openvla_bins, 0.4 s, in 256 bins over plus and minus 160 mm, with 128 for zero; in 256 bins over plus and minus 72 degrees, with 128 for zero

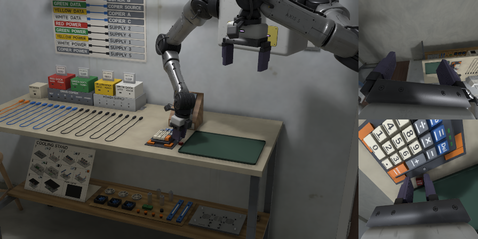R -2 72 1963, -15 88 44, 60 -28 75, 27. L 172 -149 1146, -1 94 35, -79 -22 58, 94. Base. Camera 800, 1 -94 -35

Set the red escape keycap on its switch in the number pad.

128 131 129 128 128 128 73 128 128 128 128 128 128 255 128 128 128
